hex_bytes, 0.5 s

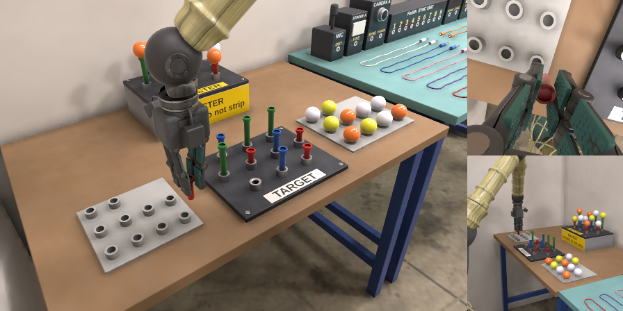R -100 412 536, -1 100 0, 83 1 56, 17. Camera 514, -2 56 83, 100 4 0

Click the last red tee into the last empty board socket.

7D5DB3810800800802FFF
